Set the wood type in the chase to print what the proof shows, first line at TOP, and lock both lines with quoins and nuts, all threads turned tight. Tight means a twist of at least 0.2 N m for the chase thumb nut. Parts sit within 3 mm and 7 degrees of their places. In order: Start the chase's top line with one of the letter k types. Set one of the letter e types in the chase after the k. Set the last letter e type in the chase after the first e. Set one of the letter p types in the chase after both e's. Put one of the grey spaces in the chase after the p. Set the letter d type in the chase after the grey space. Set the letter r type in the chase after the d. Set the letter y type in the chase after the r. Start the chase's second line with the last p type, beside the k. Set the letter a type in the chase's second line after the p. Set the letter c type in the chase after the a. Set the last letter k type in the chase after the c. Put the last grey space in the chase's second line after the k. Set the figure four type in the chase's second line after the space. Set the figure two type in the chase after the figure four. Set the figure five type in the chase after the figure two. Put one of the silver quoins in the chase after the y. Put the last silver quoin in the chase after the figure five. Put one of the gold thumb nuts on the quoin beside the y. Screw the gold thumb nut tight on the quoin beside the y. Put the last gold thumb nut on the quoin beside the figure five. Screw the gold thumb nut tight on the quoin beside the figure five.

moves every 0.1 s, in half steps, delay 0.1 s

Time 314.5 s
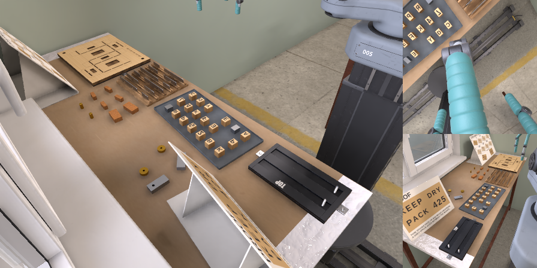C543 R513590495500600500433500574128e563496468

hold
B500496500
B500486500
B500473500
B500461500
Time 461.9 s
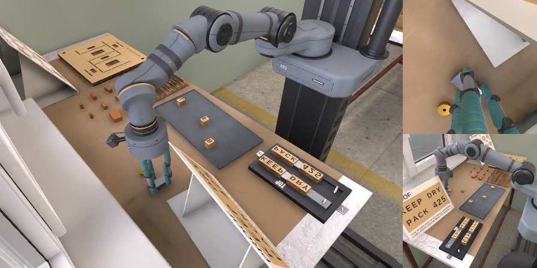C543 R465664375503600495565494424039e504573418

R505444513500492500500
R520442544501484497500
R534454575503474497500
R545470588505470496500e520430565
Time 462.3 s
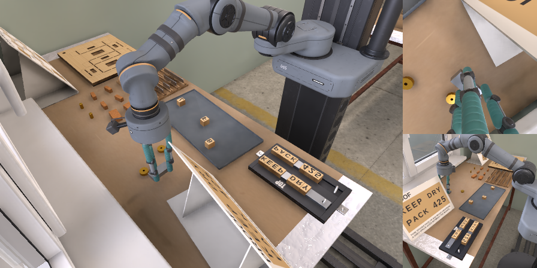C543 R468654381504600495572494431038e505565422

R552482590505468496500
R558492588504468494500
R565496585504468494500
R572498576504468494500
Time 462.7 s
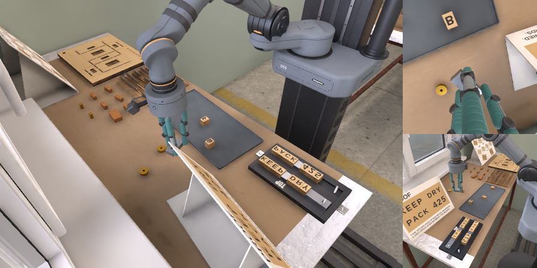C543 R481650403506600499588494452038e513547440

R583500563504470494500
R592500543504470492500
R599502519504468492500
R600502493504468494500
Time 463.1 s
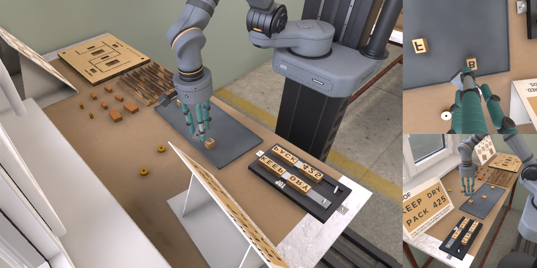C543 R497650412509600502595492471038e519540446

R598500471502468495500
R594500455502470493500
R588500444502470493500e536508459
R582500438502470493500
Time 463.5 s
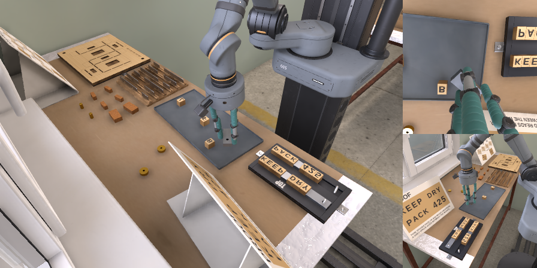C543 R519650405512599506599489494038e529537441

R579500437499470492500
R578500433497470492500
R580500432499470492500
R582500434499470492500
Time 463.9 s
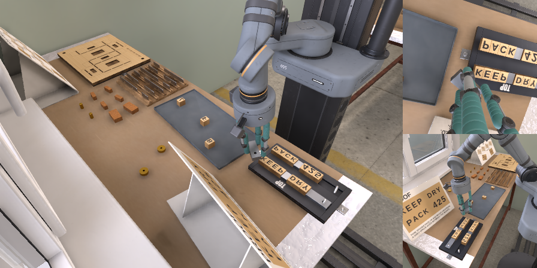C543 R539650389515598511596483521038e539540426

R579500437498470494500
R582500440497470492500
R586498445497470492500
R589500452497470492500
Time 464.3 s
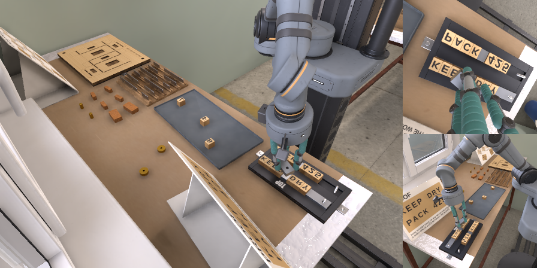C543 R555650378517598513589479540038e547543417

R594500461499472492500
R594502472499474492500
R585506482497474492500
R560514491497480492500
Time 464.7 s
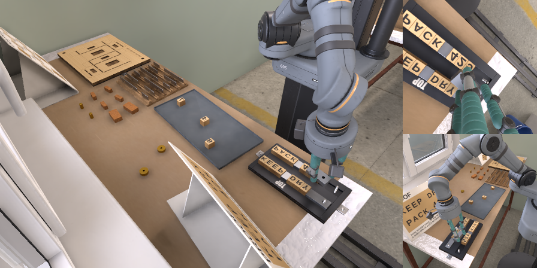C543 R576651370519597517577475558038e558546408

R539522496498488494500
R516518498
hold
hold
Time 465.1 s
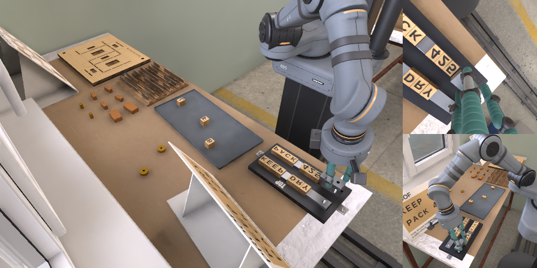C543 R583655369520596517572473564038e563549405

hold
R500500500
R502500499
hold
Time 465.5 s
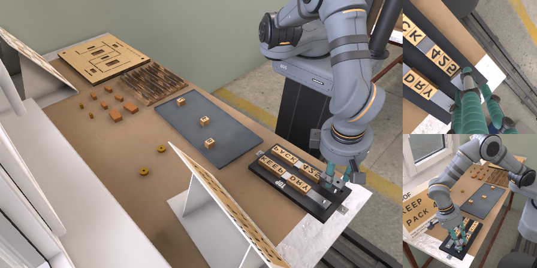C543 R583654369521596517572473564038e563549405

hold
hold
R502504499
R502508499498500501500
R501508497
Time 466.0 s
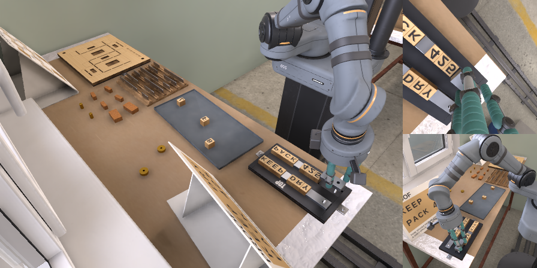C543 R583655369520596517572474564038e563549405

R500506500
hold
R503502501
R503502503
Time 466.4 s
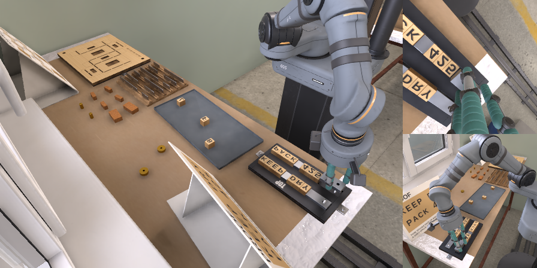C543 R583656369520597516572474565038e563549404

R503502503499500503500
R503502503491500512500
R503504503485500518500
R501502502490500512500
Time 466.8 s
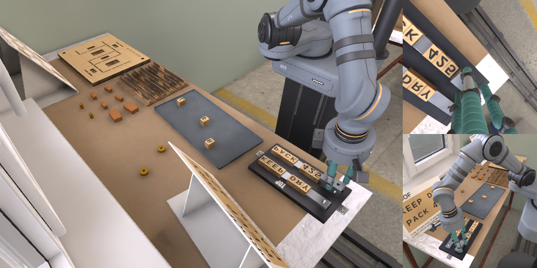C543 R584657369514598512573482565038e565548406

hold
hold
hold
R498506501498498501500e498510501
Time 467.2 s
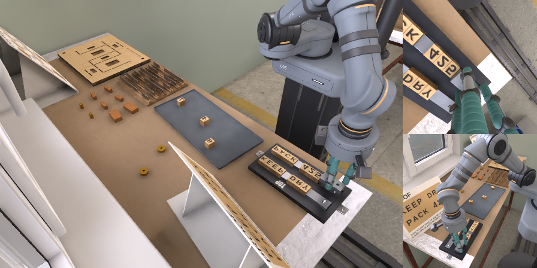C543 R584657369511599509574486566038e567547408

R496512499
R496514499498500501500
R497512499
R495510498
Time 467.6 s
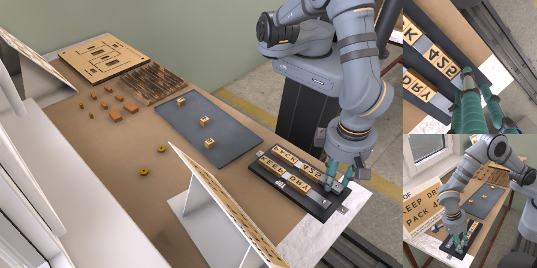C543 R584660369511599508573487567038e567548409

R495508498499500503500
R497506497497502503500
R497504499496502506500
R497504499496500506500
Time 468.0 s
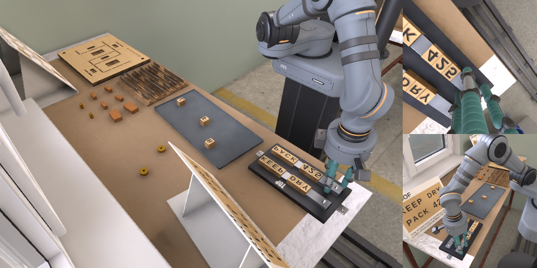C543 R584661370509599507574489566038e567549408

R497506499495500504500
R498508501495500504500
R500506500496500506500
R500504500
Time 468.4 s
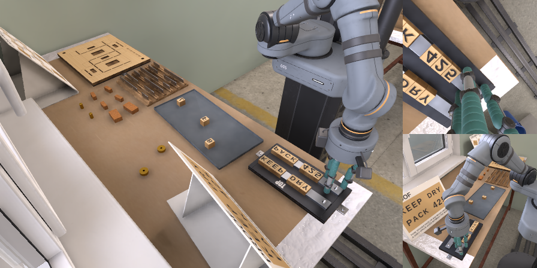C543 R584662370506600503574494567038e569548410

hold
hold
R498502501500500500510
hold
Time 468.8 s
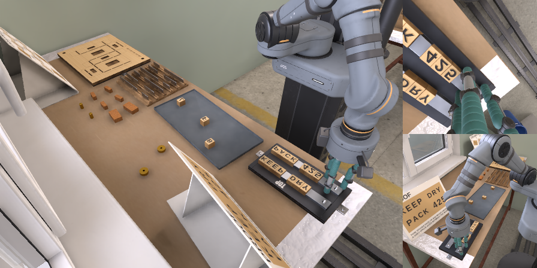C543 R584662370504600502574495567039e570548410

hold
R500502500
R496486501500496500500
R489458504500490500500
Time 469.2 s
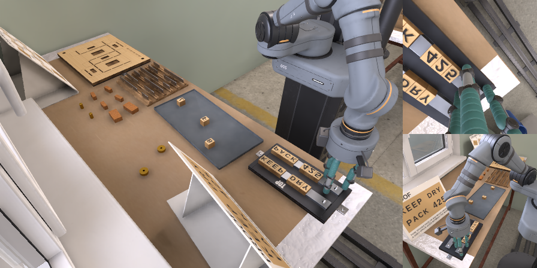C543 R584661370504600502574495568048e569547411

R468448512500482500500
R438462523500470500500
R417482530500464500489
R409494531499464498500
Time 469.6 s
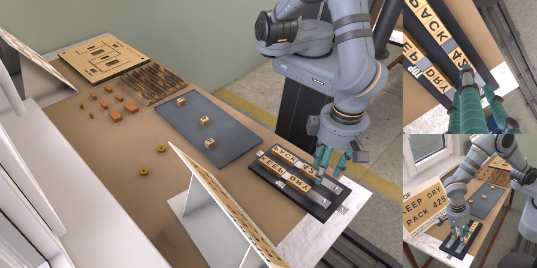C543 R574653373504600502561496579048e564542416

R411498530497464499500
R412500532498462501500
R412500532499462503500
R413500530501464502500
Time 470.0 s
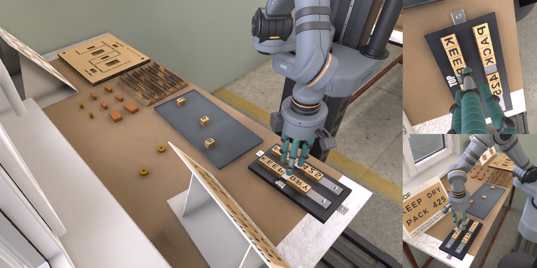C543 R554653380504600501536497593037e553540423

R413502530500464500500
R413502530498462501500
R412500532498462501500
R409498531498462501500
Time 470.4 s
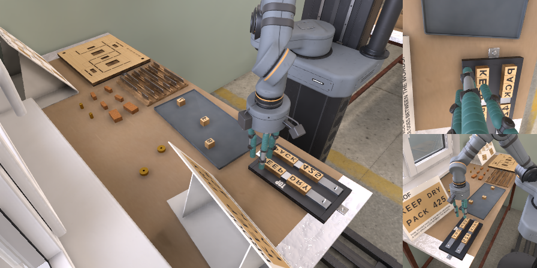C543 R535653387503600501508499600037e543539428

R411500530501464502500
R411502530501464502500
R413500530498462501500
R411498530498462501500
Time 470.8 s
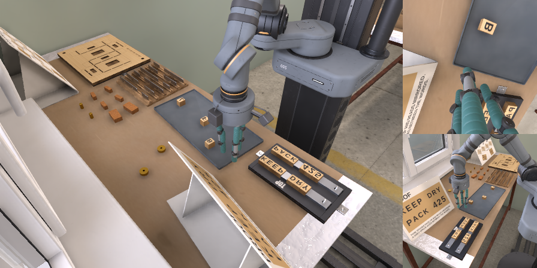C543 R515653393503600501480499598037e533540433

R412500532499464503500
R411502530499462503500
R411500530499462503500
R411500530501464502500
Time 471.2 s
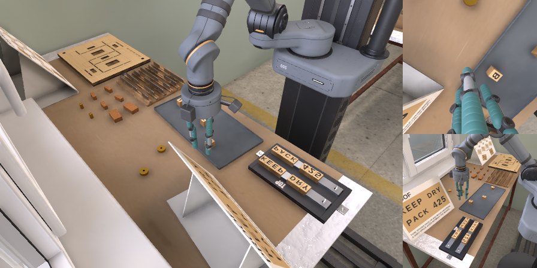C543 R495653400502600501453500588037e522542438

R411500530499462503500
R413500530498462501500
R411504530499464503500e454532519
R415510529499464503500
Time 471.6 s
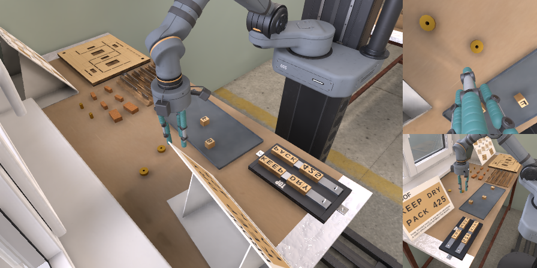C543 R473653408501600500428501569037e509549443

R434522522501470502500
R460536513501480502500
R482534504499488503500
R492516503
